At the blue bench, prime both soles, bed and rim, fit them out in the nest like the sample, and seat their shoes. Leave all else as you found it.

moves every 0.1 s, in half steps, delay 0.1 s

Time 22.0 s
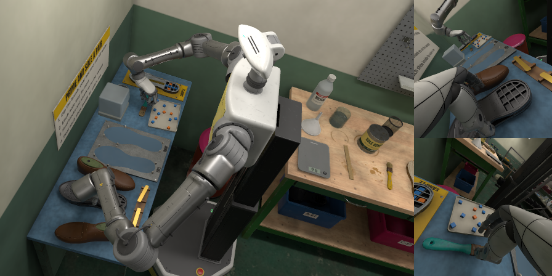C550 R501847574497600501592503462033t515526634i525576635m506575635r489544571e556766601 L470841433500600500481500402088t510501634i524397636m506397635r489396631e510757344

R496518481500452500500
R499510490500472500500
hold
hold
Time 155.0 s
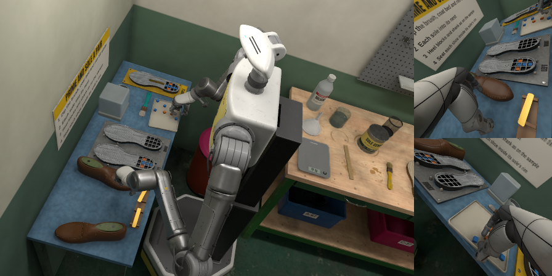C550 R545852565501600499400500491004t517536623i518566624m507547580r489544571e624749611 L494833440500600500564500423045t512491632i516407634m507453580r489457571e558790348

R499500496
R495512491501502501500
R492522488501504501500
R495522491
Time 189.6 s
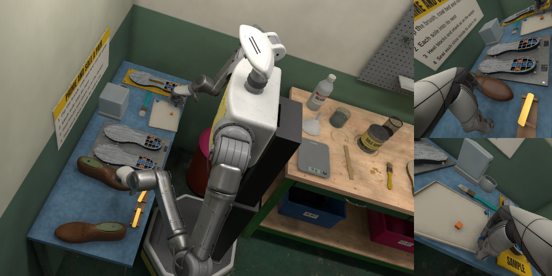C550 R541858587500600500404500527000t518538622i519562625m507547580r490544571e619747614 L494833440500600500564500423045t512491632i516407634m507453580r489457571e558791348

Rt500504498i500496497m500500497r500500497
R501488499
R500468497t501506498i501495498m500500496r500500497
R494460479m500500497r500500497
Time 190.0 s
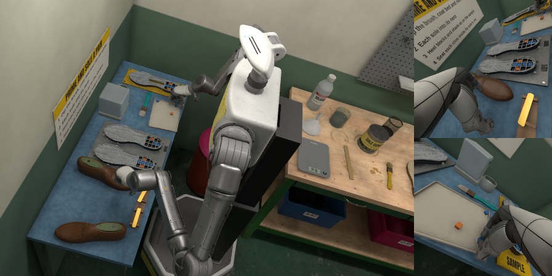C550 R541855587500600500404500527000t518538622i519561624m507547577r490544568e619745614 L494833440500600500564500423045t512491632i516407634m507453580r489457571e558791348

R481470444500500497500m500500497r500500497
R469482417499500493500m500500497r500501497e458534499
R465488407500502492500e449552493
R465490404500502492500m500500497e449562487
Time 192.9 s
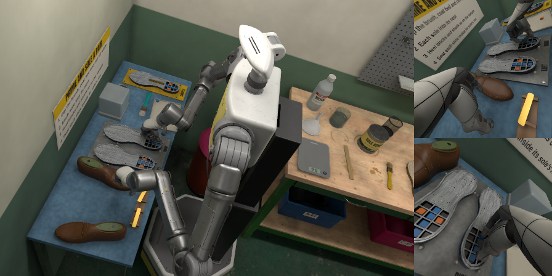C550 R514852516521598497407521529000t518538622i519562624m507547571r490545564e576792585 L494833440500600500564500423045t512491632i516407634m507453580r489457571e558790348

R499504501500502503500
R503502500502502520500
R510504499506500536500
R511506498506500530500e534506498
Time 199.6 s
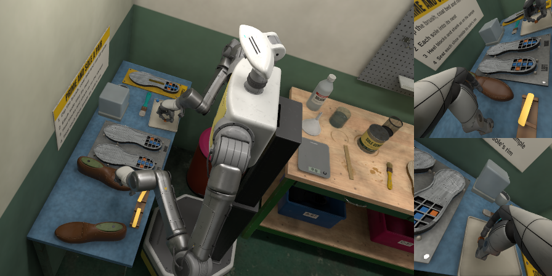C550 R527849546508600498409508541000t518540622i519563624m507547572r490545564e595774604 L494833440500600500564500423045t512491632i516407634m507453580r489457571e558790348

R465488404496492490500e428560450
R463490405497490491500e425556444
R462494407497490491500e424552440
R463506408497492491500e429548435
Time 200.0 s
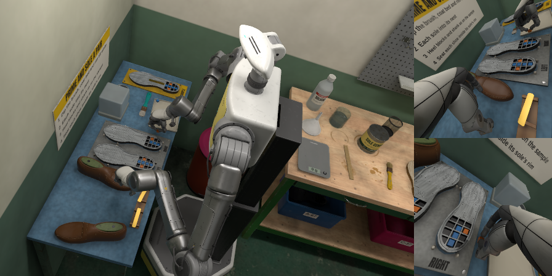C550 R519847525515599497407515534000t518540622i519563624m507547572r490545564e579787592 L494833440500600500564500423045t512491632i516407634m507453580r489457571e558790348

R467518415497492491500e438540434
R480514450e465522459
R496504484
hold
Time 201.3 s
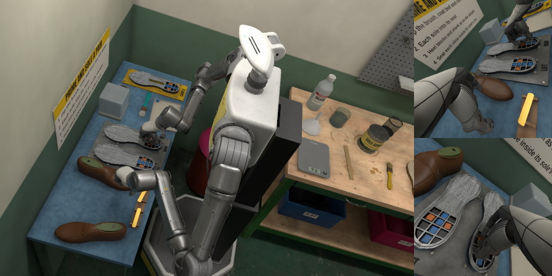C550 R513850511520598496407520530000t518540622i519563624m507547572r490545564e570792583 L494833440500600500564500423045t512491632i516407634m507453580r489457571e558790348

R503508500
R503516500
R501512501
R500504500500500503500
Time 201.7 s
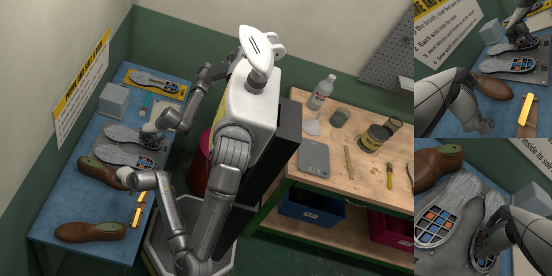C550 R513852511520598496407520530000t518540622i519563624m507547572r490545564e571792582 L494833440500600500564500423045t512491632i516407634m507453580r489457571e558790348

R503502500504500519500
R510504499507500534500
R511506498506498530500
R509506497502498517500
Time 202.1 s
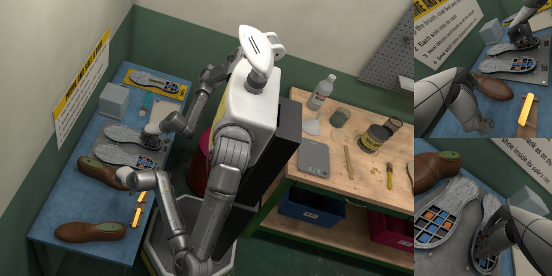C550 R513854511502600500404502529000t518540622i519563624m507547572r490545564e577794582 L494833440500600500564500423045t512491632i516407634m507453580r489457571e558790348

hold
hold
hold
R503500500
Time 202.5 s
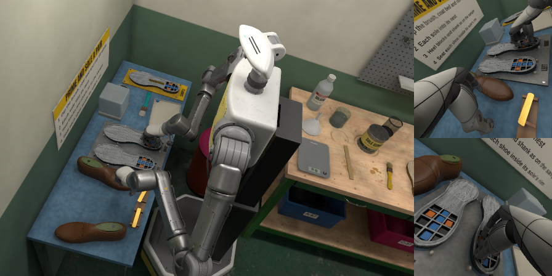C550 R513854511500600500404500529000t518540622i519563624m507547572r490545564e578795581 L494833440500600500564500423045t512491632i516407634m507453580r489457571e558790348

Rt501503499i500496498r500500499e494498503
R503498500t500501500i500499500r500500499
Rt500499500i500501500r500500501
Rr500500501
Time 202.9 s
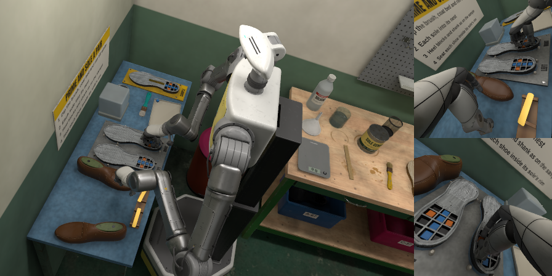C550 R513854511500600500404500529000t518540623i519563624m507547572r490545564e577794582 L494833440500600500564500423045t512491632i516407634m507453580r489457571e558790348

R501498501t500498500i500502500
Rt500497500i500502500m500500503r500499503
Rm500500506r500499504
Rm499500506r500499505
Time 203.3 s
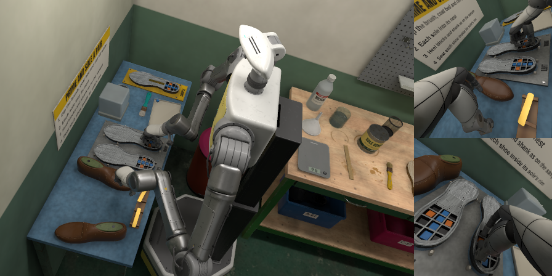C550 R513854511500600500404500529003t517537622i519565624m507547575r490544567e577794582 L494833440500600500564500423045t512491632i516407634m507453580r489457571e558790348

R500496500t500499500m499500505
R501480501i499500500r500500502
R502468511499498501500r500500501
R504478548500486500500e507454557
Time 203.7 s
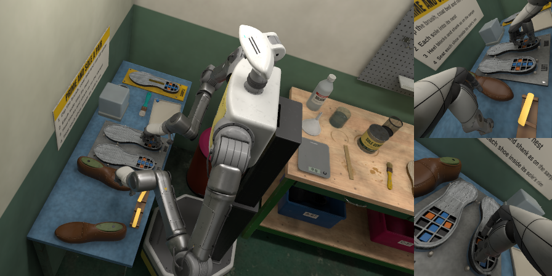C550 R513850513500600499404500527004t517536622i518566624m506547579r490544571e578793583 L494833440500600500564500423045t512491632i516407634m507453580r489457571e558790348

R506494585500474500500r500500501e515420592
R505500605500470500500e522400603
R505502611499468501500e528394594
R505502611499466501500e528390583
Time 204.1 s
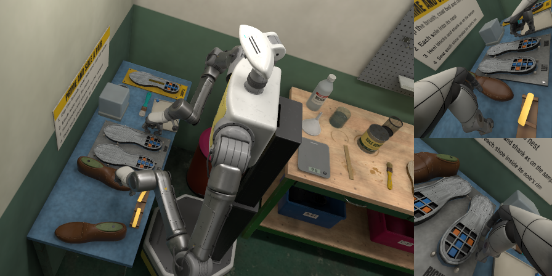C550 R514850532500600500400500508004t517536622i518566624m506547579r490544571e582774603 L494833440500600500564500423045t512491632i516407634m507453580r489457571e558790348

R506504609500468500500e529394569
R505502608500468500500e527400555
R505502608500468500500e526412542
R505504608500468500500e526426531
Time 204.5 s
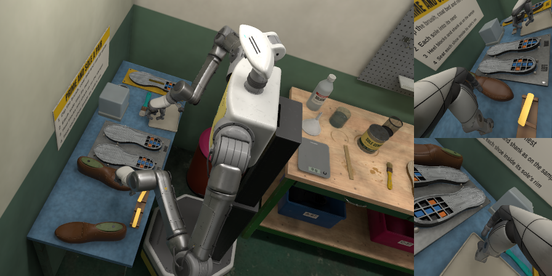C550 R515851556500600500401500483004t517536622i518566624m506547579r490544571e588752616 L494833440500600500564500423045t512491632i516407634m507453580r489457571e558790348

R505504608499468501500e526438522
R505502608497468500500e529456514
R506502606499468499500
R505502605500468500500
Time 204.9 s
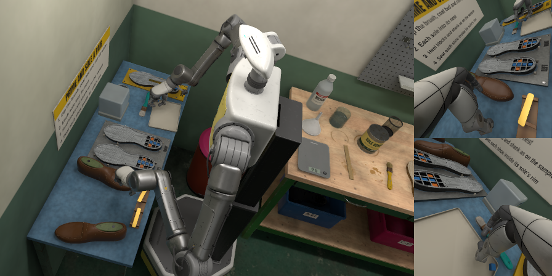C550 R516852583500600500410500457004t517536622i518566624m506547579r490544571e594742619 L494833440500600500564500423045t512491632i516407634m507453580r489457571e558790348

R507502598500470500500
R504500560500482500500
R502498517
hold
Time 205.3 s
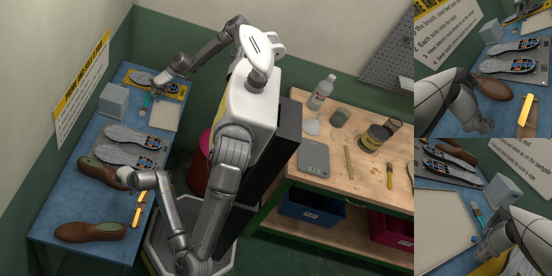C550 R516852594500600500415500447004t517536622i518566624m506547579r490544571e597742619 L494833440500600500564500423045t512491632i516407634m507453580r489457571e558790348

R502498496
R500500494
R500512486500498500500
R499524479500496500500
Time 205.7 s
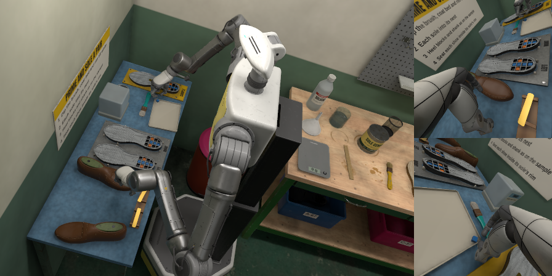C550 R516854592500600500416500446004t517536622i518566624m506547579r490544571e597743619 L494833440500600500564500423045t512491632i516407634m507453580r489457571e558790348

R498524483
R500516492
R502508496
hold
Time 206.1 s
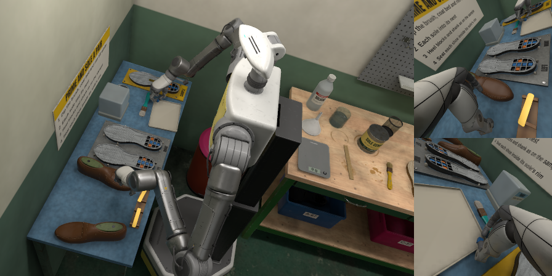C550 R516858590500600500416500445004t517536622i518566624m506547579r490544571e596747617 L494833440500600500564500423045t512491632i516407634m507453580r489457571e558790348

hold
Rt500502500i500497500
Rt501505500i501494500
Rt501505500
Rt501505500i501494499
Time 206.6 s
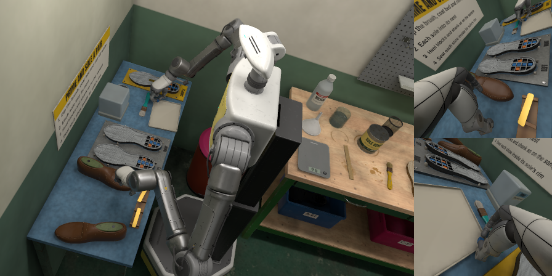C550 R516858590500600500416500445000t518539623i519562625m506547579r490544571e596747617 L494833440500600500564500423045t512491632i516407634m507453580r489457571e558790348

Rt500502499i500497498
Rt501505498i501495497m500500498r500500498
R501496499m500500497r500500497
R501478499t501506498i501495498m500500496r500500497
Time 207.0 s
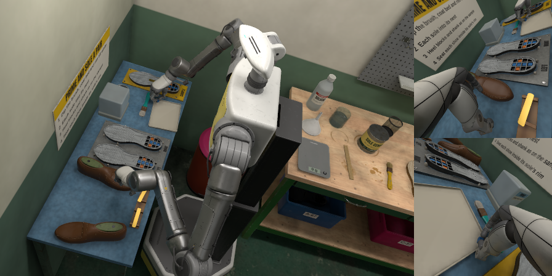C550 R516857590500600500416500446000t518539623i519562624m507547577r490544569e596747617 L494833440500600500564500423045t512491632i516407634m507453580r489457571e558790348

R500460492500502500500m500500497r500500497
R498464460502512496500m500500497r500500497
R494478426502524493500
R489484406502530493500m500501497r500501497
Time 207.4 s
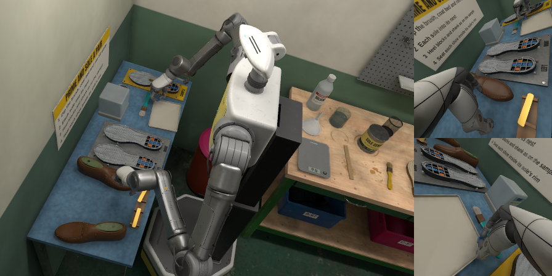C550 R515851580503600500410503456000t518539623i519562625m507547574r490544566e591739620 L494833440500600500564500423045t512491632i516407634m507453580r489457571e558790348

R489488401502532493500
R492490401503534492500
R495490401503534492500
R495488401503534492500e437538480
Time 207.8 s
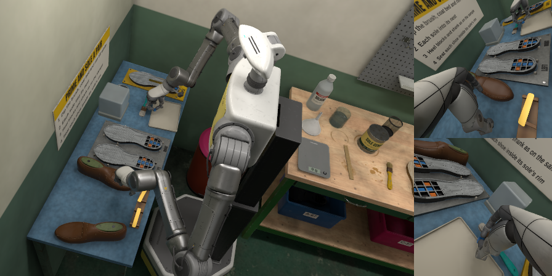C550 R513849558509600500402509481000t518539623i519562625m507548572r490545564e576741618 L494833440500600500564500423045t512491632i516407634m507453580r489457571e558790348

R495488401503534492500e436550472
R491490399503532492500e435562463
R489492401504532493500e435570454
R490494402504534493500e434576444
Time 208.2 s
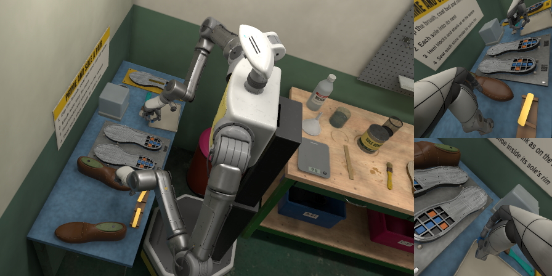C550 R511847537515599499401515506000t518539623i519562625m507548572r490545564e562753611 L494833440500600500564500423045t512491632i516407634m507453580r489457571e558790348

R492498401503534492500e436580434
R490508402503532492500e439584423
R490518411503530494500e449578419
R495514445503518497500e471550445
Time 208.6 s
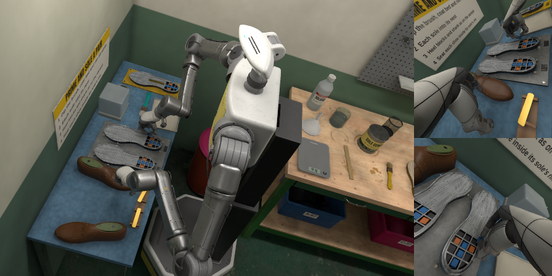C550 R509850517520598496406521528000t518539623i519562625m507548572r490545564e550770595 L494833440500600500564500423045t512491632i516407634m507453580r489457571e558790348

R499504482
hold
hold
hold
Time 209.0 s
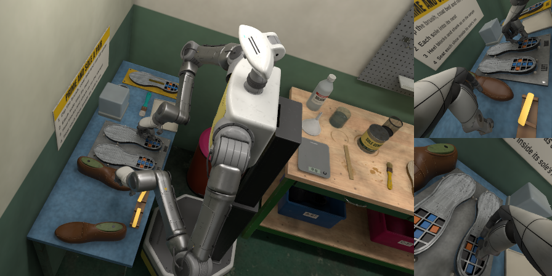C550 R509850516520598497407520529000t518539623i519562625m507548572r490545564e549773593 L494833440500600500564500423045t512491632i516407634m507453580r489457571e558790348

hold
R501508501
R501516504
R500514503
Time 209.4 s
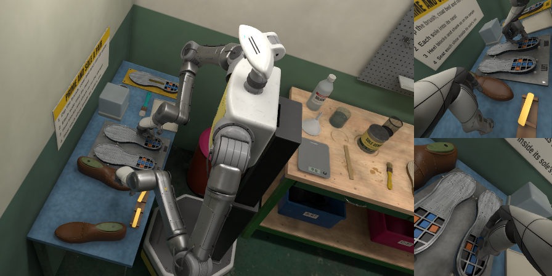C550 R509852517520598497407521529000t518539623i519562625m507548572r490545564e549773593 L494833440500600500564500423045t512491632i516407634m507453580r489457571e558790348

R499506501500500503500
R503502500502500520500
R510502499505500534500
R510506499505500528500i500498499e526524492
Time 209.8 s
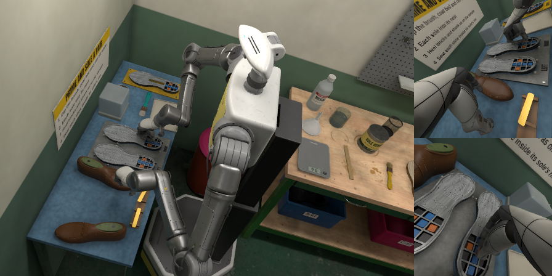C550 R509853517505600499405505529000t518542622i520557622m507548572r490545564e554777592 L494833440500600500564500423045t512491632i516407634m507453580r489457571e558790348

R507508499502500517500i500498500e510514493
R503508500501500507500i500498500
hold
hold
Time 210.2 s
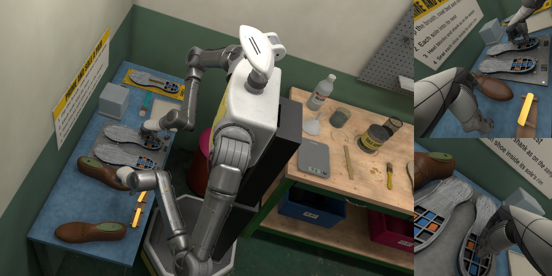C550 R509853517500600500404500529000t518542622i520557622m507548572r490545564e555778592 L494833440500600500564500423045t512491632i516407634m507453580r489457571e558790348

hold
R503504500
R501498501t500501500i500499500
R504490502t500499500i500500499
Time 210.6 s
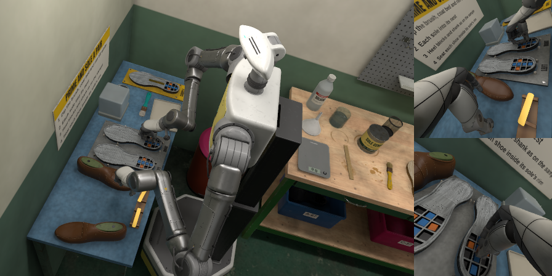C550 R509853517500600500404500529000t518542622i520557623m507548572r490545564e555778592 L494833440500600500564500423045t512491632i516407634m507453580r489457571e558791348

R510484502499500487500i500501500
R517482501495500474500t499496500i499505500m500500502r500499503
R523484501494500467500t499495500i499507501r500499505e478470512
R524486502494500467500i499506501m500500502r500499505e476468512
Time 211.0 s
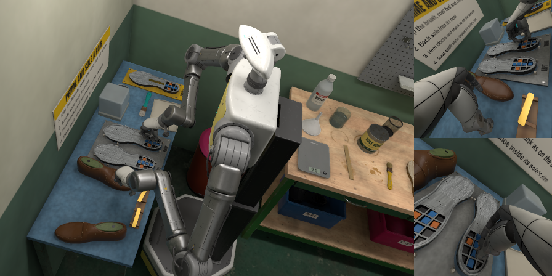C550 R514850517519598496406519529001t518538622i519563623m507548573r490544568e553774594 L494833440500600500564500423045t512491632i516407634m507453580r489457571e558790348

R514490500496500479500m500500502r500500504e484480507
R506494500m500500502
Rm500500502r500500502
Rm500500502
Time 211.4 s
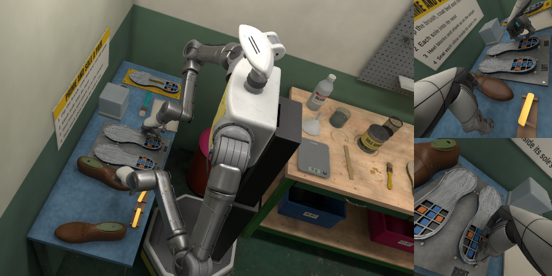C550 R515849517525597495408526529003t517536622i519565623m507547576r490544571e551772595 L494833440500600500564500423045t512491632i516407634m507453580r489457571e558790348

Rm500500502
Rm500500502
Rm500500502
R503500500m500500502
Rm500500502
Rm500500502
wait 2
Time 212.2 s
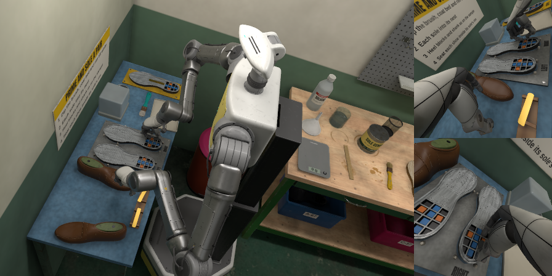C550 R515849517525597495408526529003t517536622i519565623m507547580r490544571e551772595 L494833440500600500564500423045t512491632i516407634m507453580r489457571e558790348

R497500500493476501500t500498500i500502500
R494502500486452500500
R493500501483444502500e495448535
R494498500483444502500
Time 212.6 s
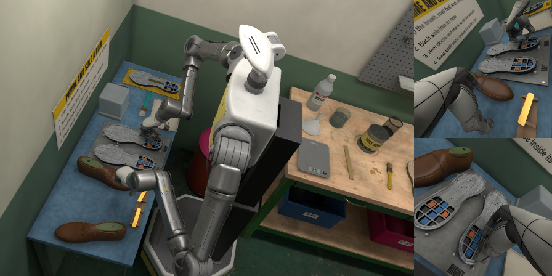C550 R514850517526596495403526500006t517535622i519567623m507547580r490544571e551765600 L494833440500600500564500423045t512491632i516407634m507453580r489457571e558790348

R494498500482444501500
R493500498482444501500
R493500498480442502500e475446515
R494500500480442502500
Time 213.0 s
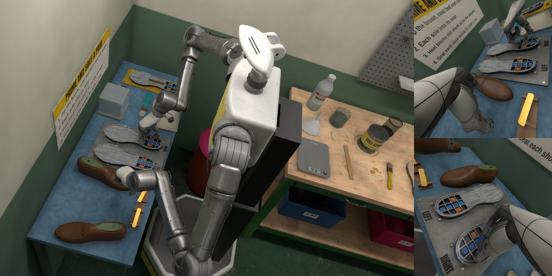C550 R512850517528596494415522452006t517535622i519567623m507547580r490544571e548755604 L494833440500600500564500423045t512491632i516407634m507453580r489457571e558790348

R492498500482444501500
R492498500482444501500
R493500498482442501500
R493500498482442501500
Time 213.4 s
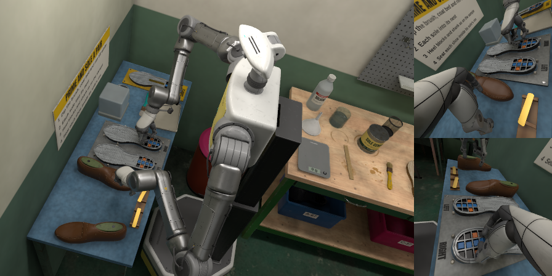C550 R511851516529596494439514422006t517535622i519567623m507547580r490544571e536743602 L494833440500600500564500423045t512491632i516407634m507453580r489457571e558790348

R492498497482444501500
R493498498484448501500
R496498501492466500500
hold
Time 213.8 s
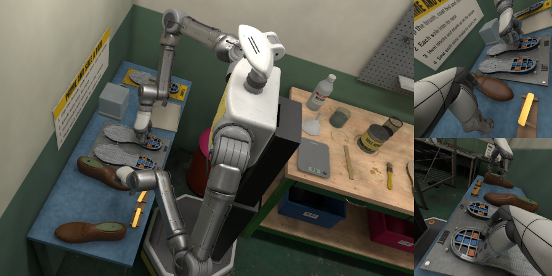C550 R509851516530595494470504405006t517535622i519567623m507547580r490544571e519732591 L494833440500600500564500423045t512491632i516407634m507453580r489457571e558790348

hold
hold
hold
R501498499
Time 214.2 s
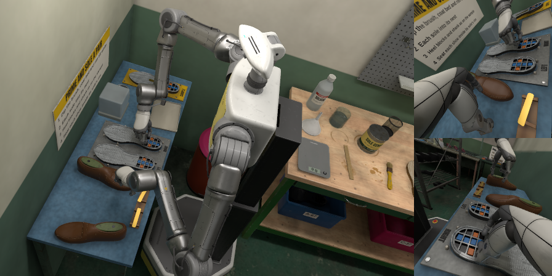C550 R509851516530595495470504405006t517535622i519567623m507547580r490544571e518732590 L494833440500600500564500423045t512491632i516407634m507453580r489457571e558790348

hold
R503496497
hold
hold
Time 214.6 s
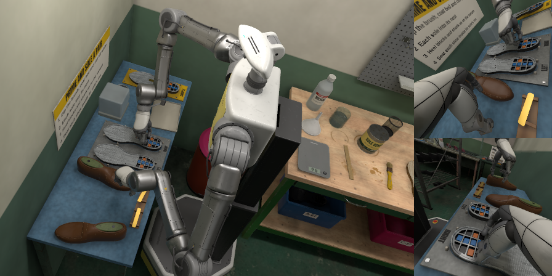C550 R510850516531595495470504405006t517535622i519567623m507547580r490544571e518731590 L494833440500600500564500423045t512491632i516407634m507453580r489457571e558790348

hold
R500502500
R497504500
R499508501
R501510501
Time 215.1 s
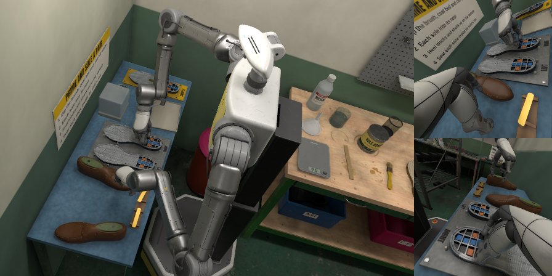C550 R509851516531595495470504405006t517535622i519567623m507547580r490544571e518732590 L494833440500600500564500423045t512491632i516407634m507453580r489457571e558790348

R503512500
R501512499
hold
hold
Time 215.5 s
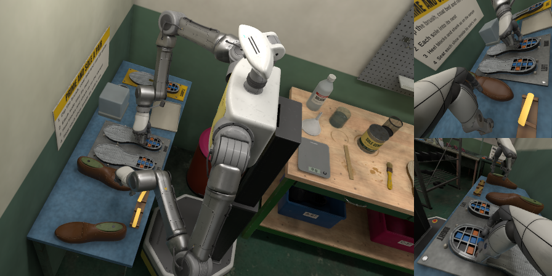C550 R509854516531595495470504405006t517535622i519567623m507547580r490544571e518734589 L494833440500600500564500423045t512491632i516407634m507453580r489457571e558790348

Rt500501500i500499500
Rt501504500i500496500
hold
Rt500504500i500495500
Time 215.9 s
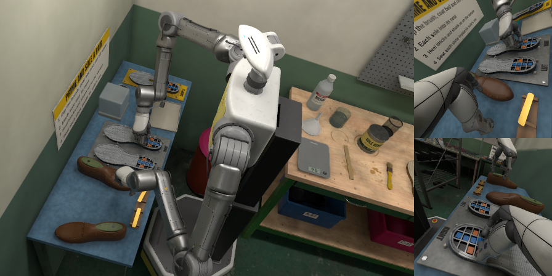C550 R509854516531595495470504405003t517537622i519565624m507547580r490544571e518734589 L494833440500600500564500423045t512491632i516407634m507453580r489457571e558790348

Rt500499500i501495500
hold
Rt500502500i500499499
R503500500t501506499i500497498m500500497r500500497
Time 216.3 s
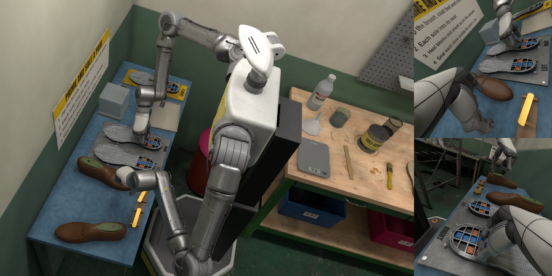C550 R509854516531595495470504405001t517536622i520561624m507547580r490544571e518734589 L494833440500600500564500423045t512491632i516407634m507453580r489457571e558790348

hold
Rt501506498m500500496r500500497
Rm500500497r500500497
Rm500500497r500500497
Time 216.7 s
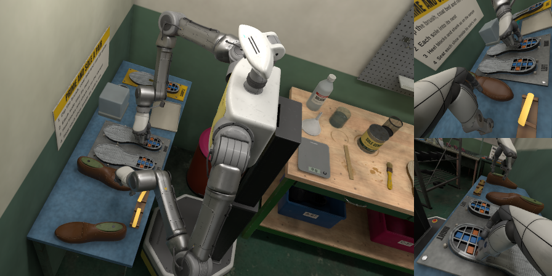C550 R509854516531595495470504405000t518538622i519561623m507547576r490544568e518734589 L494833440500600500564500423045t512491632i516407634m507453580r489457571e558790348

Rt501505499m500500497r500500497
Rm500500497r500500497
hold
Rm500500497r499501498
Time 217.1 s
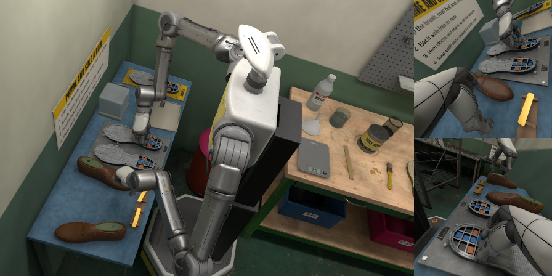C550 R509854516531595495470504405000t518538622i519562624m507547572r490544564e518734589 L494833440500600500564500423045t512491632i516407634m507453580r489457571e558790348

hold
hold
R503494500m500501499r500501499
R503486500
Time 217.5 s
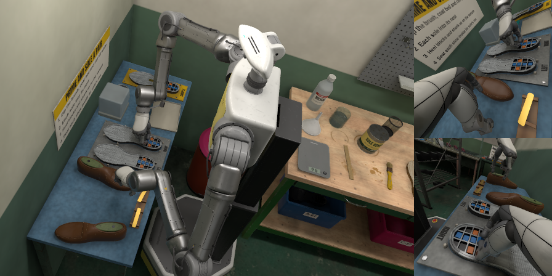C550 R509853516531595495470504405000t518538622i519562624m507547570r489545562e518734589 L494833440500600500564500423045t512491632i516407634m507453580r489457571e558790348

R501474499
R501466499t500503499i500498499m500500502r500500501
R501474499r500500502
Rm500499503
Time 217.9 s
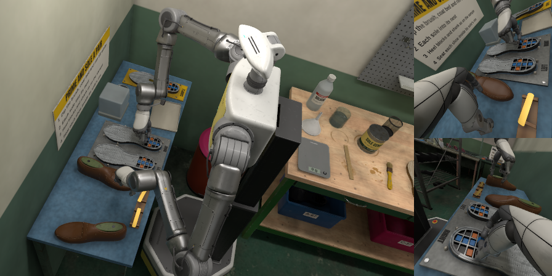C550 R509848516530595495470504405000t518539622i519562624m507548570r489545562e518729591 L494833440500600500564500423045t512491632i516407634m507453580r489457571e558790348

Ri501497499r500499502
hold
hold
hold
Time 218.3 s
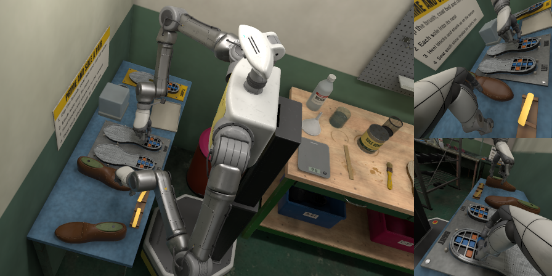C550 R509848516531595495470504405000t518539622i519562624m507547573r489544565e518729590 L494833440500600500564500423045t512491632i516407634m507453580r489457571e558790348

R510502537508520506500
R517504571517538512500
R523506577518544513500
R521506563519544515500e628550569
